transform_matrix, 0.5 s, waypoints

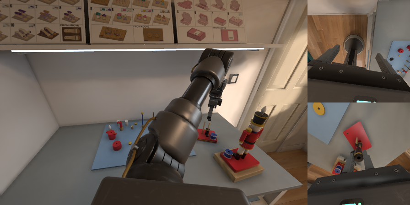R -261 -780 207, 0 -1 -100, -42 -91 1, 25. L 456 -22 504, 0 0 -100, 0 -100 0, 110. Base. Head -85 28. Camera 58 -90 636, 8 -88 -47, -100 -9 0
right matrix: 0.908 -0.419 -0.001 -0.261 -0.419 -0.908 -0.008 -0.780 0.003 0.008 -1.000 0.207; gripper: 0.025
left matrix: 1.000 0.001 -0.001 0.456 0.001 -1.000 0.000 -0.022 -0.001 0.000 -1.000 0.504; gripper: 0.110
base: 0.000 0.000 0.000
head: -1.484 0.485

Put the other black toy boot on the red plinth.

right matrix: 0.917 -0.399 0.000 -0.259 -0.399 -0.917 -0.008 -0.776 0.004 0.007 -1.000 0.191; gripper: 0.000
left matrix: 1.000 0.001 -0.001 0.456 0.001 -1.000 0.000 -0.024 -0.001 0.000 -1.000 0.504
base: 0.001 0.000 0.000
